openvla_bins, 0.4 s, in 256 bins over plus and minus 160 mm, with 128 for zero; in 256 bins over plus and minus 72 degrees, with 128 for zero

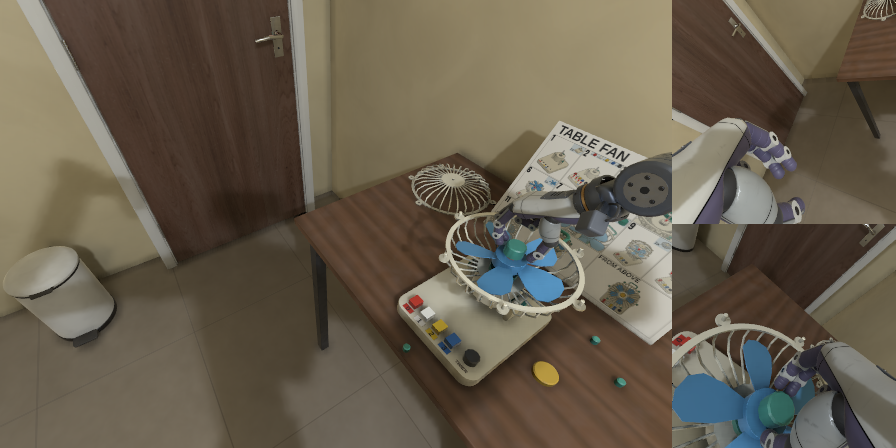R 327 40 598, 1 73 69, -58 -56 59, 42, tips 15 18 124, 24 75 125, 6 75 125, -10 40 66, -21 39 59. L -403 -3 306, 1 72 69, -18 68 -71, 26, tips 15 -26 124, 24 -67 126, 6 -67 125, -10 -40 66, -22 -39 59. Base. Head 10 44. Camera 636, 0 -72 -69

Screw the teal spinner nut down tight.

128 128 127 128 78 80 111 128 128 128 128 128 128 128 128 128 128 128 128 128 128 128 128 128 128 128 128 128 72 128 128 128 128 128 128 128 128 128 128 128 128 128 128 128 128 128 128 128 128
